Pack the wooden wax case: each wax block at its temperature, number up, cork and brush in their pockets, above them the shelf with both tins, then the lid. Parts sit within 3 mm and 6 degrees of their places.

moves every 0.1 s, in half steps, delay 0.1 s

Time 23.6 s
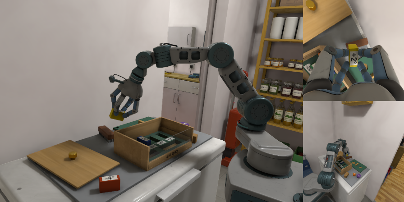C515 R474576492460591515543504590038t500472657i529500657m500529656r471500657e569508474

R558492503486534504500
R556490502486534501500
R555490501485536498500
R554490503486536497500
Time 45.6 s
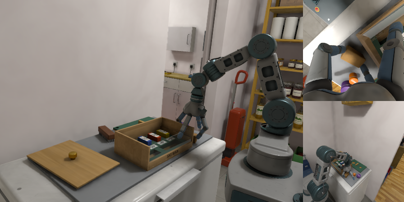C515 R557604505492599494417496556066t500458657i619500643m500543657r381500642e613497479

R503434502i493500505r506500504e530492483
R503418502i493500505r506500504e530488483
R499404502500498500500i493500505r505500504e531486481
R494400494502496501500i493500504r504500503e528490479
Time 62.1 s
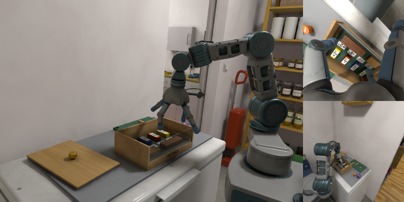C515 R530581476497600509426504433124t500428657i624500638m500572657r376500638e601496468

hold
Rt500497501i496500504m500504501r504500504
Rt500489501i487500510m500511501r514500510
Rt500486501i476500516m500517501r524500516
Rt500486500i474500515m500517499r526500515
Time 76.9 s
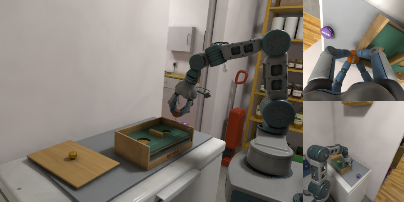C515 R538577509475594524413490451030t500475656i525500657m500524656r475500657e619494470

R444490413480490482500
R453514429481492477500e423518509
R467538449485494478500
R486552476491496483500
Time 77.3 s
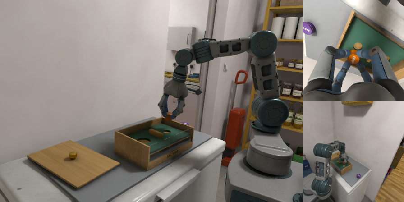C515 R528578492487599511415495447030t500475656i524500657m500524657r475500657e607495472

R497550494495498493500
R503530502
R503510502
R500500500500500500500
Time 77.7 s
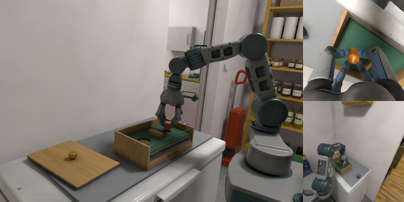C515 R527586490492599508416498446030t500475656i524500657m500524657r475500657e599498473

hold
R499500502
R499508502
R499514502
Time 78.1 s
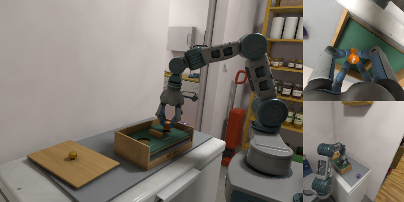C515 R527586490492599508416498446030t500475656i524500657m500524657r475500657e599498473

R499518502500498500500
R499520502
R500520500
R500516500t500507497i487500494m500488494r513500494
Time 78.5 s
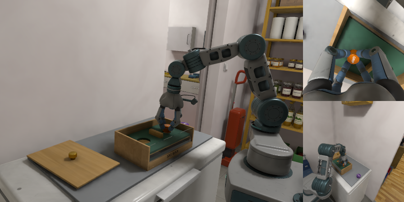C515 R527590491492599507416498445030t500475656i524500657m500524657r475500657e597499473

R501510498t500502499i496500498m500496498r504500498
Rt500499500i501500500m500501500r499500500
R500500500t500497500i503500500m500503500r497500500
hold
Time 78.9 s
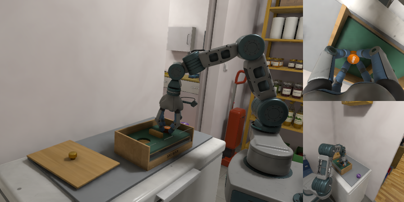C515 R527592491492599507416498445033t500473656i526500657m500526657r474500657e597499473

hold
Ri502500500m500502500r498500500
Rt500499500i503500500m500503500r497500500
Rt500498501m500503501
hold
Ri501500501
R500496500
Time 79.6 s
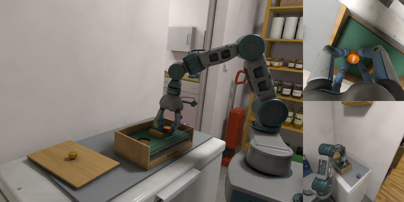C515 R527592491492599507416498445041t500470657i530500657m500530657r469500657e597499473

R498478499
R497454498501500503500t500493500i506500500m500506500r494500500
R503434506504498509500t500489500i510500500m500510500r490500500
R511428520510494515500t500491500
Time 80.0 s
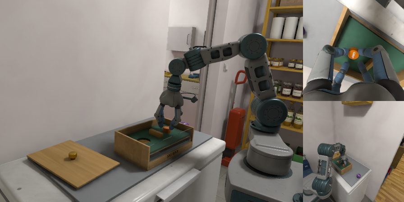C515 R526585491491599508417497445048t500466657i533500658m500533658r467500657e599498473

R528442548517492519500m500506500
R541466574521490519500
R549490588522490515500
R550506591521490507500
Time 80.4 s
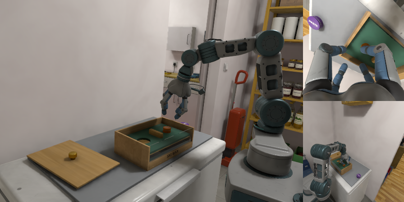C515 R532575503477595519421493439062t500459657i541500658m500541658r460500657e612494471

R548514590517490498500
R549516592512490491500
R548516594503490483500
R548516594492492477500
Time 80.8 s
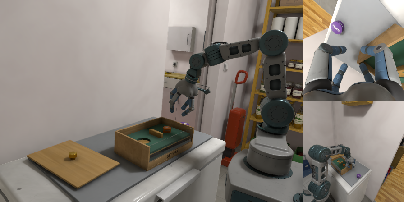C515 R543578522477594527426501433062t500459657i541500658m500541658r459500657e618494472

R543522589484492475500e458528557
R541532586479492476500
R536550571481494480500
R523566552485496487500
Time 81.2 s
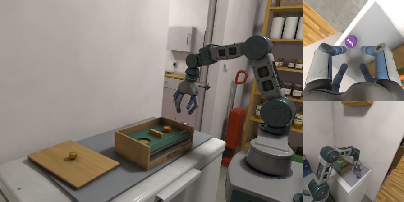C515 R553583540493599514431505428062t500459657i541500658m500541658r459500657e610499483

R514568529492498493500
R507558511
R502536501
R498512499
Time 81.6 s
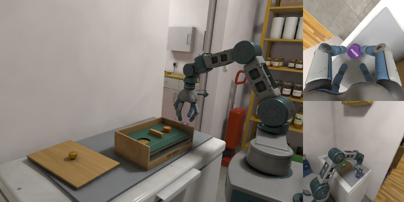C515 R556597546497600508433504426062t500459657i541500658m500541658r459500657e604504493

R501500498500500500500
hold
R500502500
R500518500
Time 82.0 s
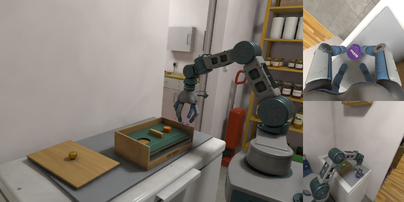C515 R555597546497600508433504426062t500459657i541500658m500541658r459500657e604504493

R501532498
R501536498
R500532500t500505500i494500500m500494500r504500500
R500524500
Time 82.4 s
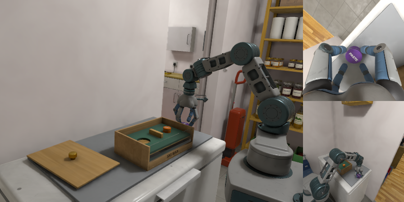C515 R556604545497600508433504426062t500459657i541500658m500541658r459500657e603506494

R500512500i494500500m500494500r504500500
R500504500t500505500i494500500m500494500r504500500
Ri494500500m500494500r504500501
Rt500499500i499500499m500500499r501500500
Rt500504498i492500497m500492497r506500498
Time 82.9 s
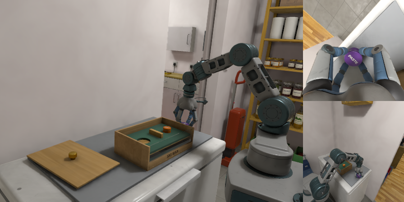C515 R556606546497600508433504426050t500465658i534500658m500535658r464500658e602507495

Rt500509497i485500494m500485494r513500495
Rt500513495i480500492m500479492r518500493
R500496500t500512496
R500478500m500481493
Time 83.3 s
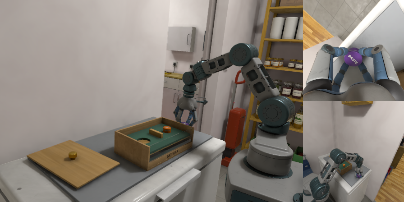C515 R556606546497600508433504426048t500466657i533500657m500533657r466500657e602507495

R501454498
R499428497503500502500
R496412491507498504500
R485406473512496507500
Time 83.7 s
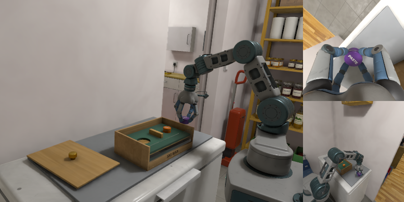C515 R555595545496599510433505426048t500466657i533500657m500533657r466500657e605504492

R471410454517494510500
R456430431519492515500
R447456415516492516500
R442476405512492516500
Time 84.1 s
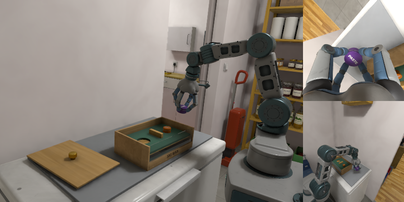C515 R548578534486597522436508424048t500466657i533500657m500533657r466500657e612496480

R438486403509490517500
R438490403504488514500
R440490404499488511500e500502479
R437490404495488509500
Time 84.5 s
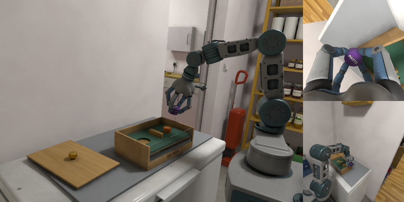C515 R535575514474593526441506420048t500466657i533500657m500533657r466500657e616494472

R438490403491490504500
R435490403489490499500
R434490405488490493500
R437488404486490488500
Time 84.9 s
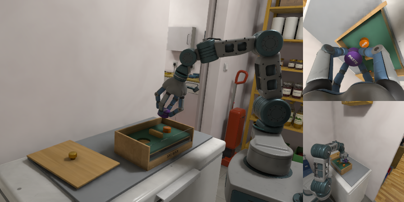C515 R522573493471594518447500415048t500466657i533500657m500533657r466500657e611494470

R436490406487490483500
R433502407490492481500
R437516409494492478500
R449538425496494479500e402532478
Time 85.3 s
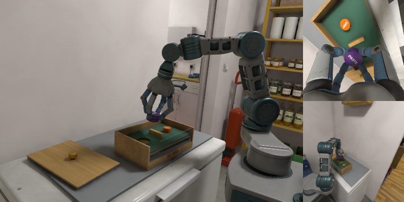C515 R508572473483598509452500412048t500466657i533500657m500533657r466500657e593497469

R463558449497496482500
R479562472497498489500
R489554487499498495500
R499532495
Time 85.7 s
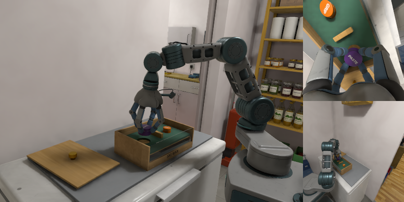C515 R502583463494600507454503411048t500466657i533500657m500533657r466500657e576503466

R500512500
hold
hold
R499506502
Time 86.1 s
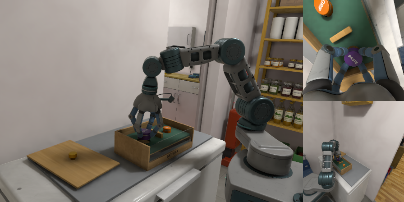C515 R501586463495600507455504411048t500466657i533500657m500533657r466500657e574504465

R499514502
R499518502
R500518500
R500518500
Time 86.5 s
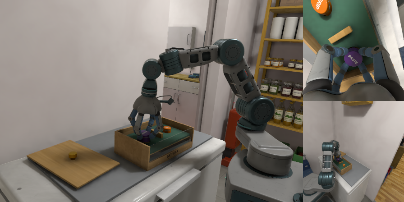C515 R501589463495600507455503411048t500466657i533500657m500533657r466500657e574504466

R500518500t500508497i486500495m500485495r513500495
Rt500503500i495500499m500495499r505500499
Rt500499500i501500500m500501500r499500500
R500500500t500497500i503500500m500503500r497500500
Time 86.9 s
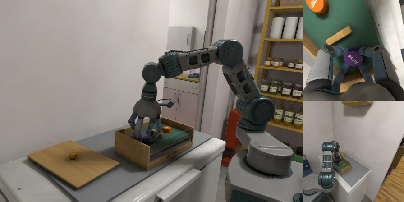C515 R501592463495600507455503411049t500465657i534500658m500534658r465500657e573505465

Rt500496500i504500500m500504500r496500500
Rt500497500
Ri504500500m500504500
Rt500499500
